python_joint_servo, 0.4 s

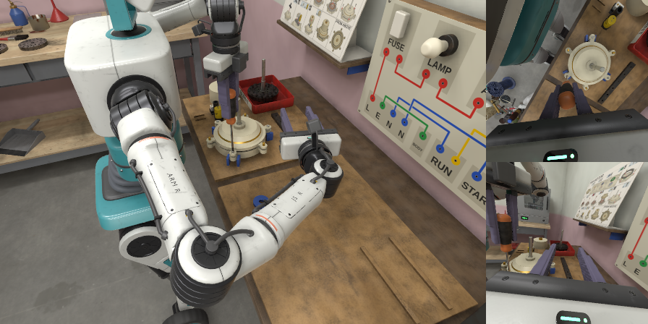R joints 19 81 -33 113 -9 45 -100, 426 -175 208, 28 96 -6, 96 -28 1, 56. L joints 105 -6 -75 99 107 -100 -122, 272 -93 208, 0 0 -100, 77 64 1, 29. Torso joints 362. Base. Camera 68 -761 649, 25 70 -67, 94 -35 -2
right.servo_j([0.334, 1.416, -0.579, 1.980, -0.156, 0.791, -1.745])
right.gripper.move(0.056)
left.servo_j([1.825, -0.100, -1.316, 1.734, 1.860, -1.753, -2.129])
left.gripper.move(0.029)
torso.move(0.362)
base.move(0.000, 0.000, 0.000)

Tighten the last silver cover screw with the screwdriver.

right.servo_j([0.336, 1.417, -0.579, 1.981, -0.156, 0.791, -1.743])
left.servo_j([1.897, -0.080, -1.358, 1.732, 1.920, -1.692, -1.568])
left.gripper.move(0.000)
